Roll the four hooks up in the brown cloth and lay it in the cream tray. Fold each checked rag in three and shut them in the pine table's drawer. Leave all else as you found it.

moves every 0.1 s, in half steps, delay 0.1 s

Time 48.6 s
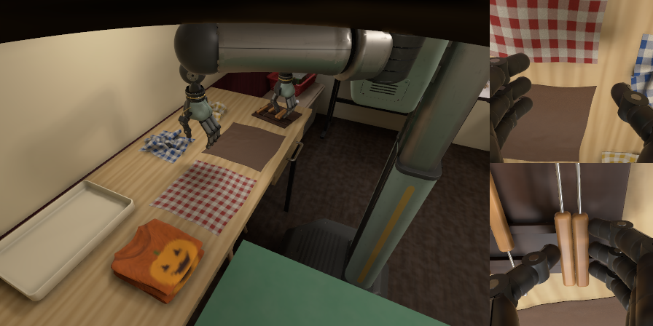C540 R544653528500600499581499441025t500481644i523523646m500523646r477523647e592551573 L462633442500600500410500544074t500547645i523455647m500455647r477455647e481537376

R496488493
R490492487501498502500
R484496481503496501500
R474498471502494499500
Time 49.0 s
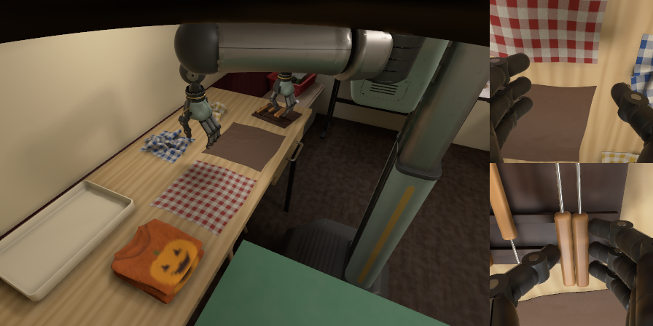C540 R541652526500600500582500442025t500481644i523523646m500523646r477523647e589550572 L462633442500600500410500544074t500547645i523455647m500455647r477455647e481537376

R462498460500494500500
R453498451500496500500e433502470
R446498444500496500500e424498461
R438498439500494500500e420492454
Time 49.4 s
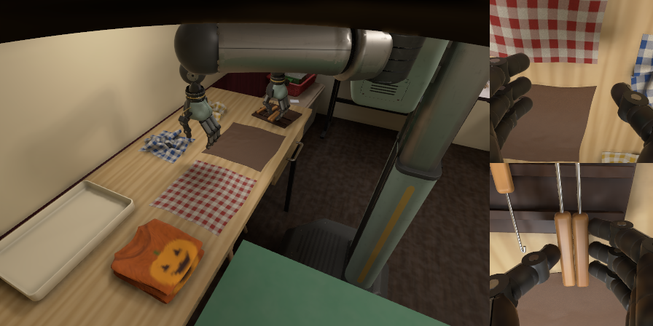C540 R533652517500600500584500445025t500481644i523523646m500523646r477523647e579551567 L462633442500600500410500544074t500547645i523455647m500455647r477455647e481538376

R434498435e414482444
R434498435500496500500
R434496435501494502500 L502498499
R435498434499494503500
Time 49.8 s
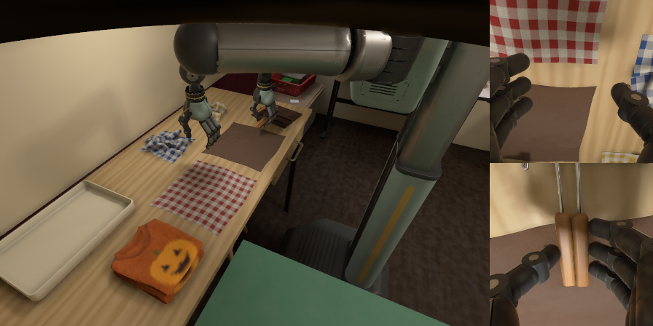C540 R516651502500600500586500449025t500481644i523523646m500523646r477523647e558549552 L462633442500600500410500544074t500547645i523455647m500455647r477455647e481538376

R438498439498494501500
R444498445500496500500
R453498451501496502500
R459498459501494502500
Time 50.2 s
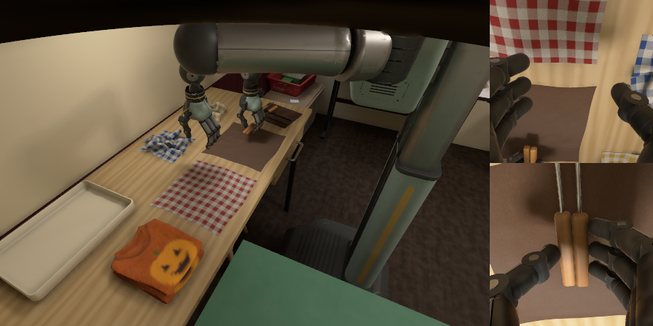C540 R504651489501600500588500452025t500481644i523523646m500523646r477523647e547551539 L462633442500600500410500544074t500547645i523455647m500455647r477455647e481538376

R469498467
R480500477498498501500
R484506481
R486512485
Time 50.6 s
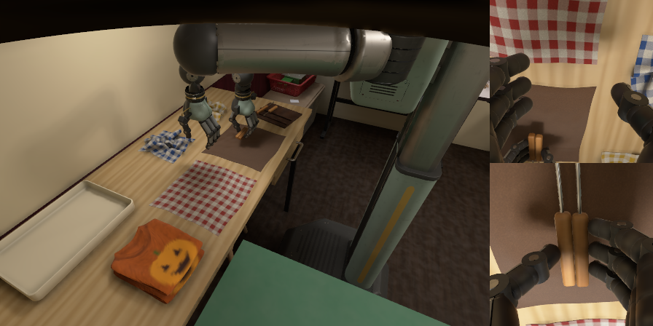C540 R498652484501600500589499454025t500481644i523523646m500523646r477523647e543551534 L462633441500600500410500544074t500547645i523455647m500455647r477455647e481538376

R489518486
R491520489
R492520491
R494518494
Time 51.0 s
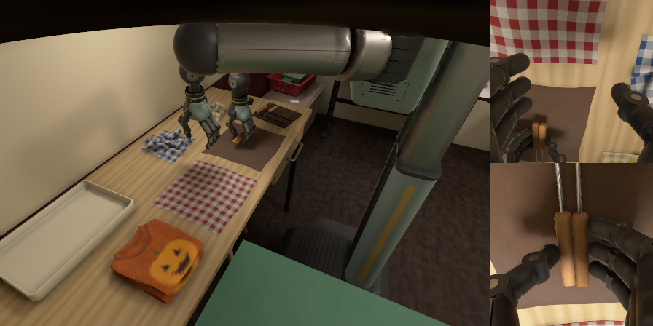C540 R495657481501600500589499454025t500481644i523523646m500523646r477523647e541554528 L462633441500600500410500544074t500547645i523455647m500455647r477455647e481538376

R498514497
R501510497
R503506501
R503506501
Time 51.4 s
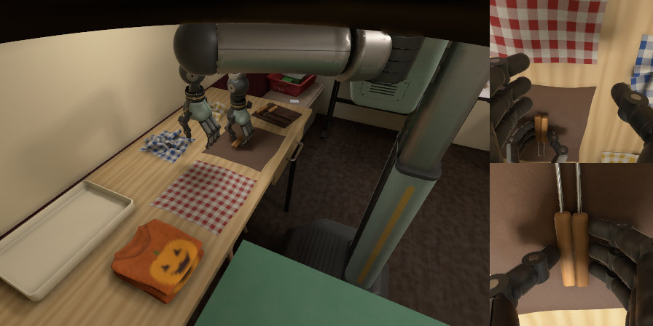C540 R494659480500600500589499454025t500481644i523523646m500523646r477523647e541556527 L462633441500600500410500544074t500547645i523455647m500455647r477455647e481538376

R503506501
R503504501
hold
R503500501
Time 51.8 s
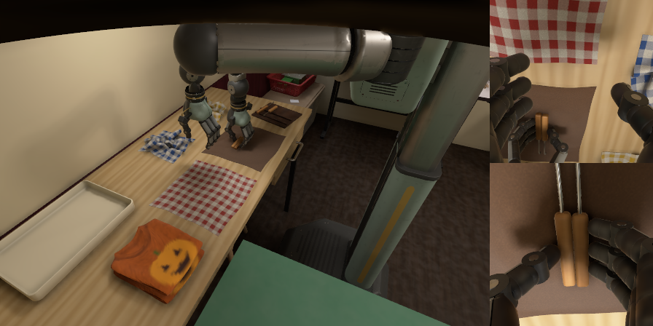C540 R494661480500600500589500454025t500481644i523523646m500523646r477523647e541557527 L462633441500600500410500544074t500547645i523455647m500455647r477455647e481538376

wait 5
R504498502
R505498504e495492496
Re495492496
hold
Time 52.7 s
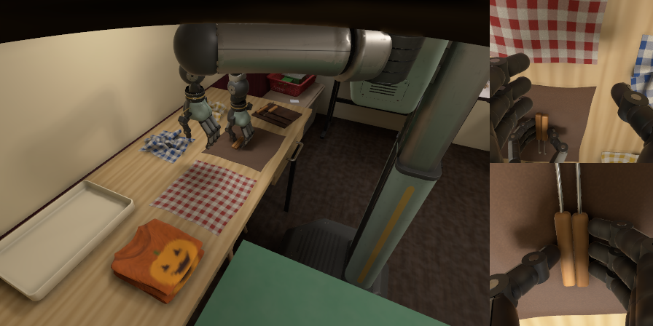C540 R495661480500600500589499454025t500481644i523523646m500523646r477523647e541556527 L462633441500600500410500544074t500547645i523455647m500455647r477455647e481538376

hold
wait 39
Rt500511496i500494499m500494499r500493498
Rt500518493i500490498m500490498r500489497
Rt500520491i500489497m500489497r500488496
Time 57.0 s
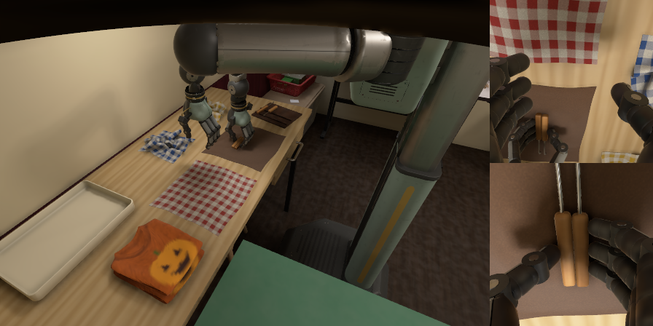C540 R495661480500600500589500454024t500481644i523523646m500523646r477523647e540556527 L462633441500600500410500544074t500547645i523455647m500455647r477455647e481538376

Ri500489497
Rt500518492
Rt500517493m500490497r500489497
Ri500490497
hold
Rt500516493
Rt500516494
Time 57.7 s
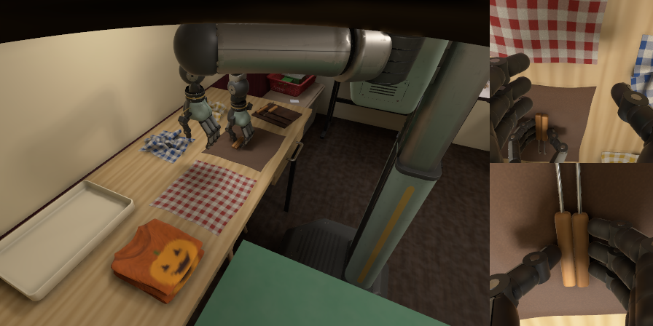C540 R495661480500600500589500454023t500482643i523523647m500523647r477522647e540556527 L462633441500600500410500544074t500547645i523455647m500455647r477455647e481538376

Rm500491497
Rr500490497
Ri500491497
hold
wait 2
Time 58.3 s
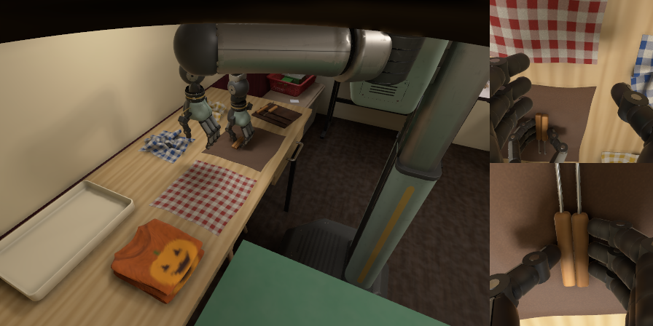C540 R495661480500600500589500454023t500481644i523523646m500522646r477522647e540556527 L462633441500600500410500544074t500547645i523455647m500455647r477455647e481538376

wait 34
Rt500512495i500494498m500494498r500493498
Rt500503499i500498500m500498500r500498500
Rt500499500i500501500m500501500r500501500
hold
R503496501t500499500i500501500m500501500r500501500
Ri500501500m500501500r500501500
Rt500498500i500502500m500502500r500502500
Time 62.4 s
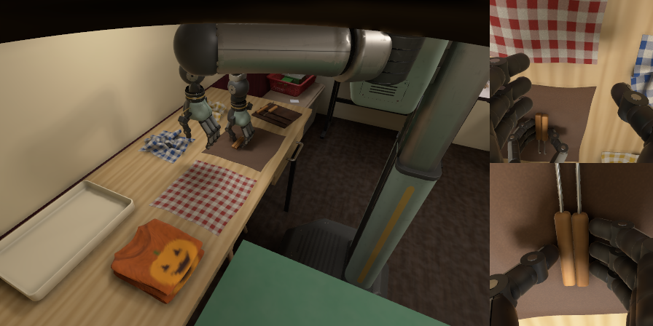C540 R495661480500600500589500454028t500479644i523525647m500524647r477524647e540556527 L462633441500600500410500544074t500547645i523455647m500455647r477455647e481538376

hold
hold
Rt500497500m500499500r500500499
Rt500496501m500500499
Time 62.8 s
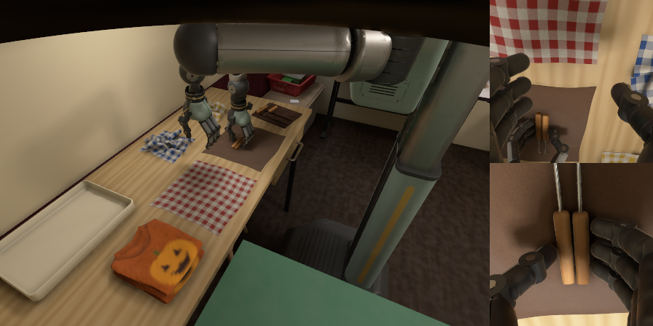C540 R495661480500600500589500454031t500478644i523526647m500526647r477526647e540556527 L462633441500600500410500544074t500547645i523455647m500455647r477455647e481538376

Rt500494501i500502500m500502500r500502500
Rt500494501
hold
hold
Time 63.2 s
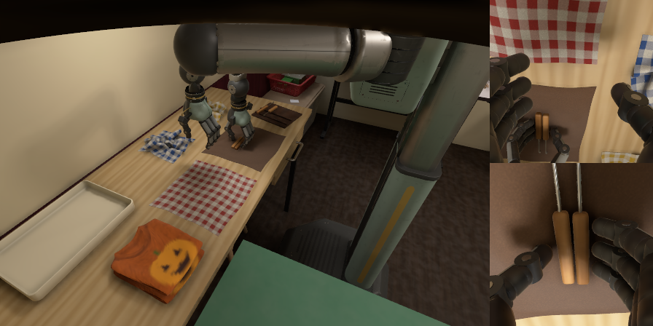C540 R495661480500600500589500454038t500471645i523528647m500527647r477527647e540556527 L462633441500600500410500544074t500547645i523455647m500455647r477455647e481538376

Rr500501500
R503496501t500498500i500501500m500501500r500502500
R503492501t500497500i500502500m500502500r500503500
R504486502t500498500i500501500r500501500
R504478502t500496500i500503500m500504500r500503500
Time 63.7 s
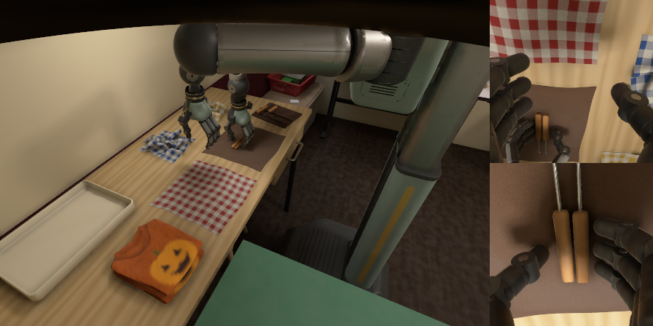C540 R495659481500600500589500454042t500469645i523529647m500529647r477529647e541555527 L462633441500600500410500544074t500547645i523455647m500455647r477455647e481538376

R505472504t500499500i500501500m500502500r500501500
R505466504t500496500i500505500m500505500r500505500
R503466505
R504480502m500503500r500503500
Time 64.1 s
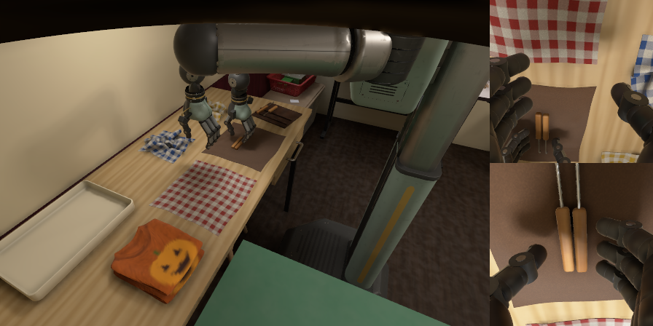C540 R495653481500600500589500454049t500466645i523532647m500533647r477533647e541551529 L462633441500600500410500544074t500547645i523455647m500455647r477455647e481538376

hold
hold
R503498505i500499500
R510496517t500498500i500501500m500501500r500501500
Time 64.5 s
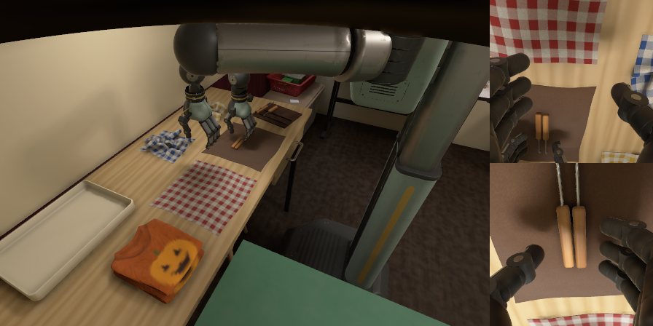C540 R495652481500600500589500454051t500465645i523534647m500534647r477534647e541551530 L462633441500600500410500544074t500547645i523455647m500455647r477455647e481538376

R519496533500504500500
R527496547500506500500m500502500r500502500
R533494555m500501500
R536494560500504500500t500498500i500502500m500502500r500502500
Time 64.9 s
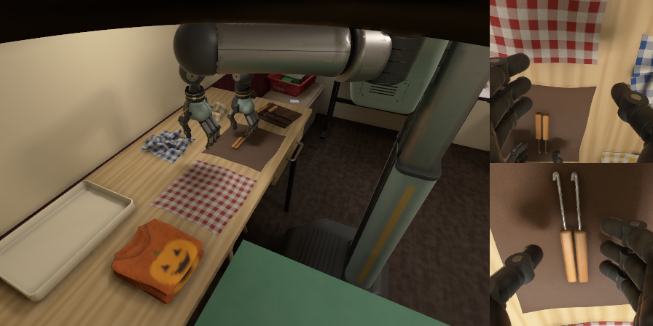C540 R499652489500600500587500452053t500464645i523534647m500535647r477534647e544550536 L462633441500600500410500544074t500547645i523455647m500455647r477455647e481538376

R538494564500506500500
R542494571500506500500t500498500r500502500
R543494572500504500500m500501500
R542494575500504500500t500498500i500502500m500502500
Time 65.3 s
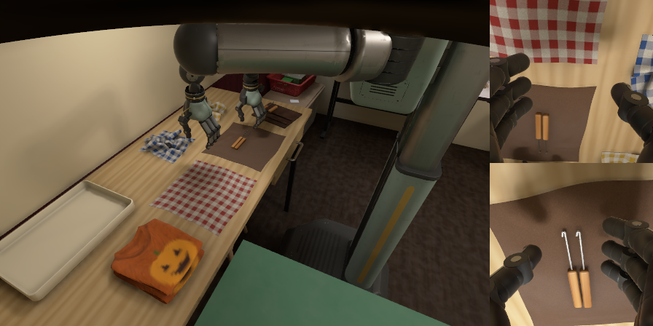C540 R507650504500600500586500448056t500462645i523536647m500536647r477536647e554549548 L462633442500600500410500544074t500547645i523455647m500455647r477455647e481538376

R543494577502504499500r500501500
R542492575502504499500t500498500i500502500m500502500r500502500
R542492575500506500500e559486544
R541494569t500498500i500502500e555488537
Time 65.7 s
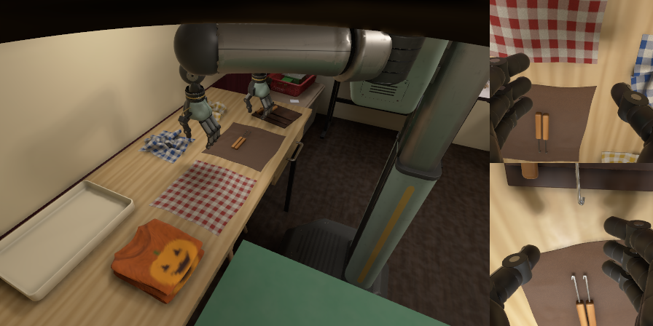C540 R516649520500600500584500446059t500461645i523537647m500538647r477537647e566547560 L462633442500600500410500544074t500547645i523455647m500455647r477455647e481538376

R540496564500504500500m500501500e552488532
R538494564500506500500t500498500m500502500r500502500e552492530
R534494557500506500500i500501500
R528494548t500498500i500501500m500502500
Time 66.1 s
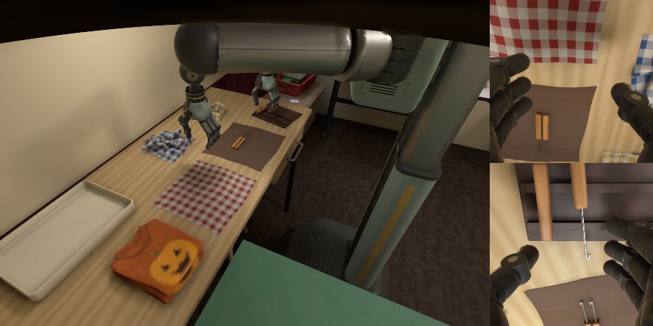C540 R524648535499600500582500442061t500460645i523539647m500539647r477539647e579544568 L462633442500600500410500544074t500547645i523455647m500455647r477455647e481538376

R524496541502504499500i500502500
R520496530502506499500t500498500m500502500r500502500
R514498520500506500500
R510502513m500501500r500501500
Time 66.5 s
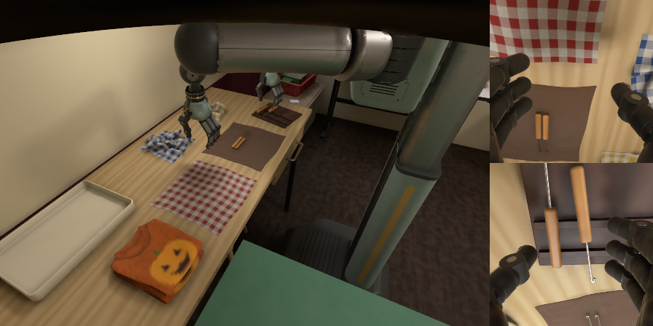C540 R529648543500600500580500440065t500458645i523540647m500540647r477540647e587544571 L462633442500600500410500544074t500547645i523455647m500455647r477455647e481538376

R507504508
R508510505
R506514503
R506518503
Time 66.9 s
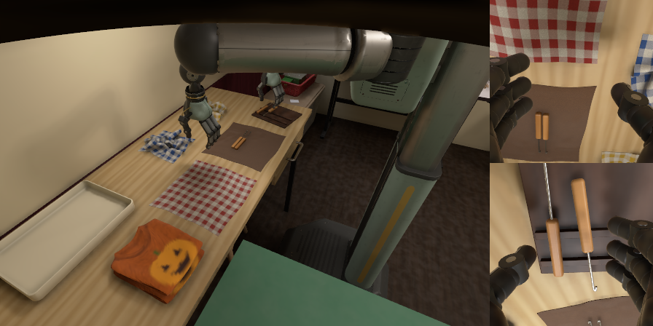C540 R530650545500600500579500439066t500458645i523541647m500541647r477541647e589545572 L462633442500600500410500544074t500547645i523455647m500455647r477455647e481538376

R505520504
R504520502
R503518501
R504516500
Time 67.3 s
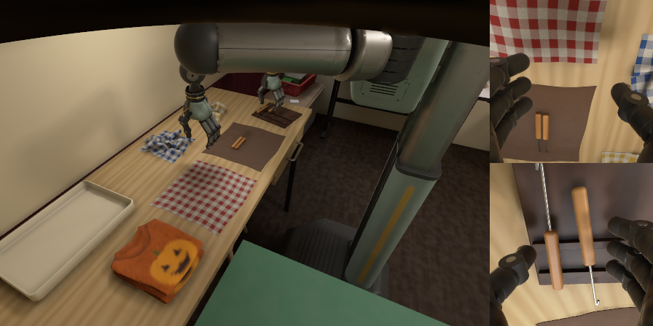C540 R531654546500600500579500439066t500458645i523541647m500541647r477541647e589547572 L462633442500600500410500544074t500547645i523455647m500455647r477455647e481538376

R504512500
R503506501
hold
hold
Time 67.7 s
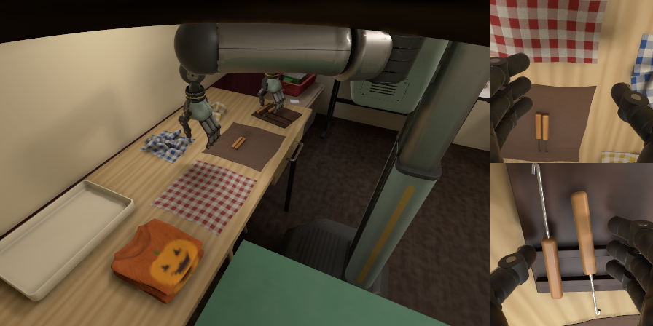C540 R531657546500600500579500439066t500458645i523541647m500541647r477541647e589548572 L462633442500600500410500544074t500547645i523455647m500455647r477455647e481538376

hold
hold
hold
R501498497
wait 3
R502500499t500502500i500499500m500499500r500499500
R502502499t500505500i500497500m500497500r500497500
Rt500503500
R502502499t500504500
Rt500501500
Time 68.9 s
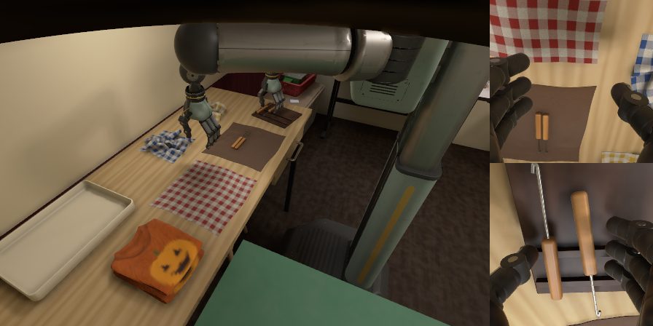C540 R531657546500600500579500439061t500460645i523539647m500539647r477539647e589548572 L462633442500600500410500544074t500547645i523455647m500455647r477455647e481538376

R500498500
Rt500504500i500497500m500497500r500497500
R499498498t500501500i500498500m500499500r500499500
Rt500502500i500499500m500499500r500499500
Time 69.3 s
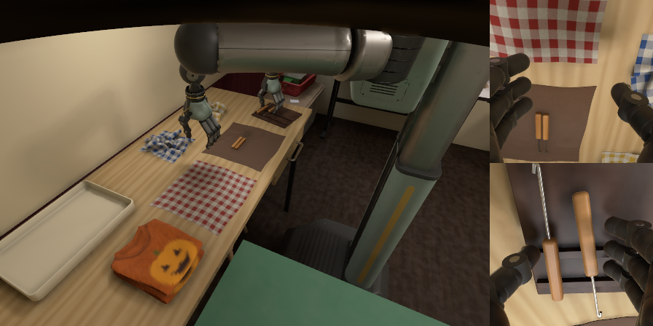C540 R531657546500600500579500439059t500461645i523538647m500538647r477538647e589549572 L462633442500600500410500544074t500547645i523455647m500455647r477455647e481538376

Ri500499500m500499500r500499500
R502498499t500502500i500498500m500498500r500498500
R500498500t500501500i500499500m500499500r500499500
R498498501t500505500i500498500m500498500r500498500
R498498501t500501500
R498498501t500504500i500495500m500495500r500495500
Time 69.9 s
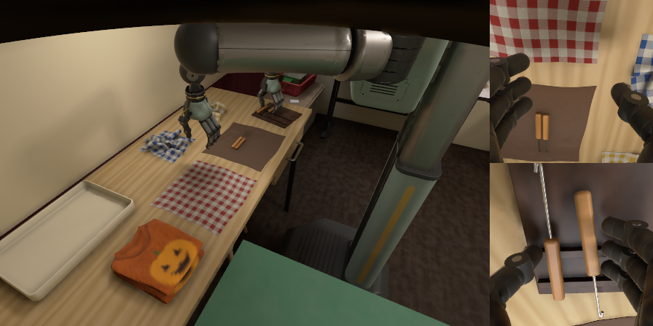C540 R530658546500600500579500439054t500464645i523535647m500536647r477536647e589549572 L462633442500600500410500544074t500547645i523455647m500455647r477455647e481538376

R498498501t500505500i500495500m500495500r500495500
R497498502i500495500m500495500r500495500
Rt500505500i500494500m500495500r500495500
R498498501t500504500m500495500r500495500
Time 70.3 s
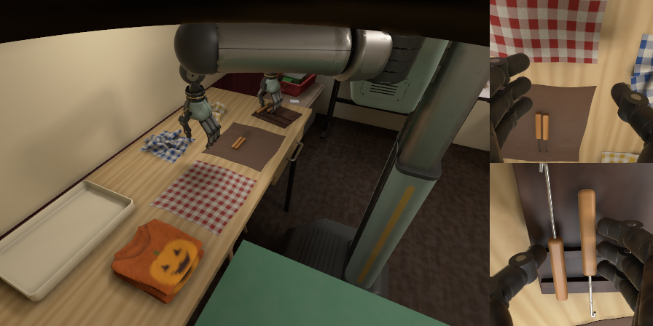C540 R529658547500600500579500439045t500468645i523531647m500531647r477531647e588549572 L462633442500600500410500544074t500547645i523455647m500455647r477455647e481538376

Rt500504499i500498499m500498499r500498499
Rt500502500i500498500m500499500r500499500
Rt500503500i500497500m500496500r500496500
Rt500503499i500498500m500499500r500498500
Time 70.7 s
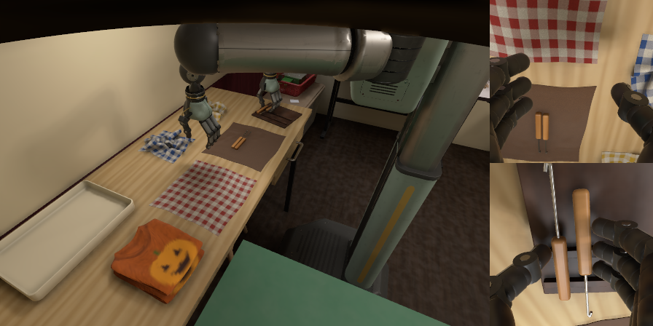C540 R529658547500600500579500439038t500472645i523527646m500528646r477528646e588549571 L462633442500600500410500544074t500547645i523455647m500455647r477455647e481538376

Rt500507498i500496499m500496499r500496499
Rt500501500i500498500m500498500r500498500
Rt500502500m500499500r500499500
Rt500504500i500497500m500498500r500498500
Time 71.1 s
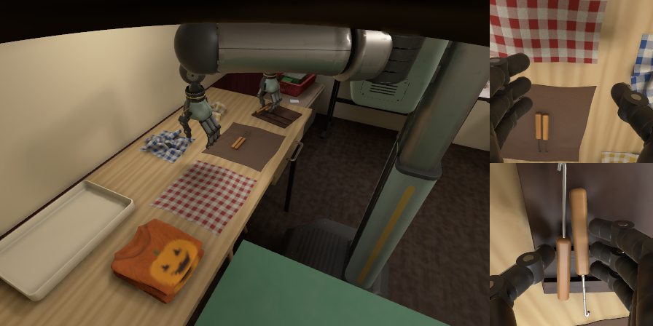C540 R529658547500600500579500439031t500476644i523524646m500524646r477524646e588549571 L462633442500600500410500544074t500547645i523455647m500455647r477455647e481538376

Rt500502500i500498500m500498500r500498500
Rt500504500i500495500m500496500r500496500
Rt500499500i500495500m500496500r500496500
Ri500499500m500496500r500496500
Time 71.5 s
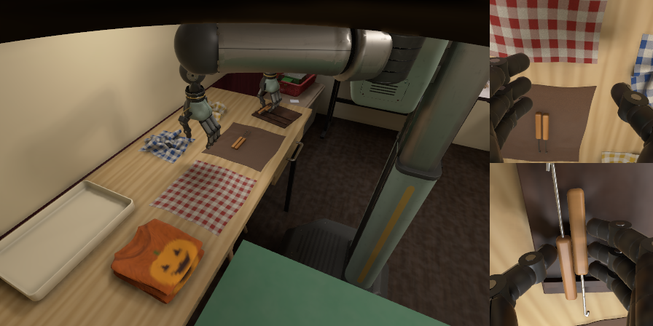C540 R529658547500600500579500439027t500478644i523521647m500522646r477523646e588549571 L462633442500600500410500544074t500547645i523455647m500455647r477455647e481538376

Rt500501500i500499500m500501500r500499500
Rt500507498i500498499m500500499
Rt500511497i500495498m500498499r500498499
Rt500511497m500495499r500496499
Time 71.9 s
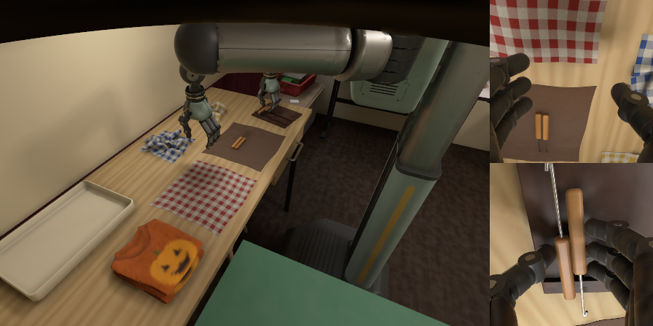C540 R529658547500600500579500439026t500478644i523521647m500522646r477522647e588549571 L462633442500600500410500544074t500547645i523455647m500455647r477455647e481538376

Ri500494498
Rr500494498
hold
Rt500509497
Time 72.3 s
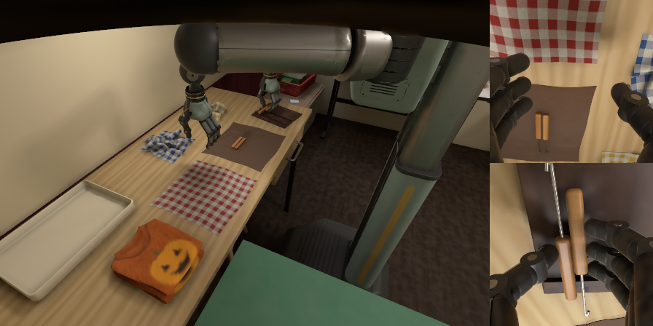C540 R529658547500600500579500439025t500479644i523520646m500521646r477522646e588549571 L462633442500600500410500544074t500547645i523455647m500455647r477455647e481538376

Rr500495499
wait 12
Rm500495498
hold
hold
Rm500495499
Ri500495499
hold
hold
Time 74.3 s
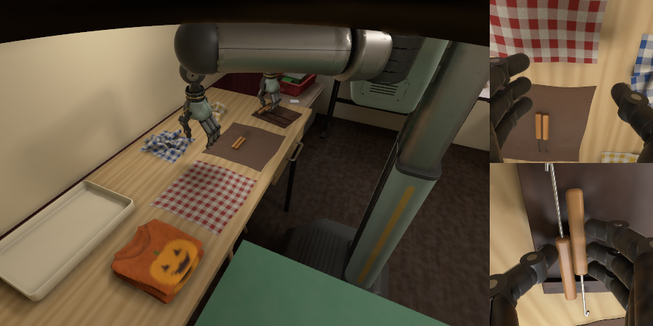C540 R529658547500600500579500439024t500479644i523520646m500521646r477522647e588549571 L462633442500600500410500544074t500547645i523455647m500455647r477455647e481538376

hold
hold
hold
hold
hold
hold
hold
Rr500494498
hold
hold
Rr500495498
hold
hold
hold
hold
hold
hold
hold
Rr500495499
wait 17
R500490500
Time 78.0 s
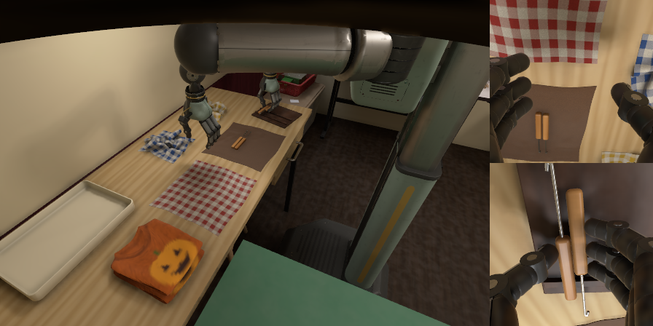C540 R529658547500600500579500439024t500479644i523520647m500521646r477522646e588549571 L462633442500600500410500544074t500547645i523455647m500455647r477455647e481538376

R499480498
R500474496
R500472496
R500476496
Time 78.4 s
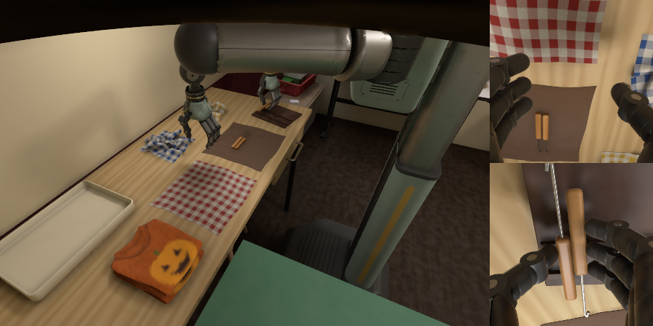C540 R529653547500600500579500439024t500479644i523520647m500521646r477522646e589546572 L462633442500600500410500544074t500547645i523455647m500455647r477455647e481538376

R497482495
R497488490500498500500e483492494
R493492483
R487496470500496500500
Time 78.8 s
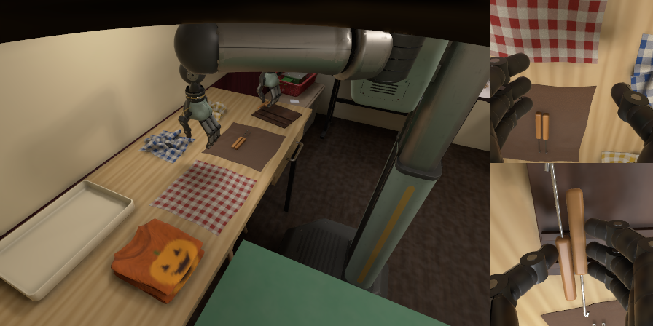C540 R528650546500600500580500440024t500479644i523520647m500521646r477522646e588545572 L462633442500600500410500544074t500547645i523455647m500455647r477455647e481537376

R483498459
R477496449500496500500
R473496442500496500500
R469496435500496500500
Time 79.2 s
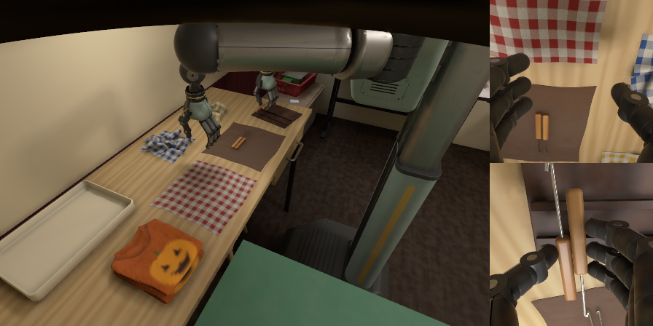C540 R523650536500600500581500442024t500479644i523520647m500521646r477522646e582545569 L462633442500600500410500544074t500547645i523455647m500455647r477455647e481537376

R467496429500496500500
R465496425500496500500e437502460
R464498424500496500500e434500455
R463498422500496500500
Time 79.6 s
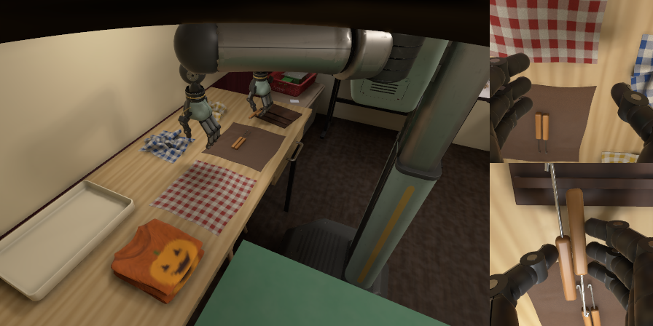C540 R514650519500600500583500445024t500479644i523520647m500521646r477522646e566546560 L462633442500600500410500544074t500547645i523455647m500455647r477455647e481538376

R465496421500496500500
R463496422501496502500
R465498425501496502500m500494498
R467498429500496500500
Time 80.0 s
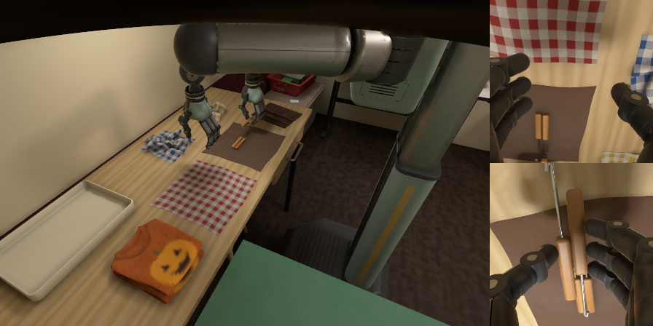C540 R507650504500600500585500447024t500479644i523520647m500521646r477522646e556548551 L462633442500600500410500544074t500547645i523455647m500455647r477455647e481538376

R471498436500496500500
R474498441498496501500
R477498449
R481498460500496500500
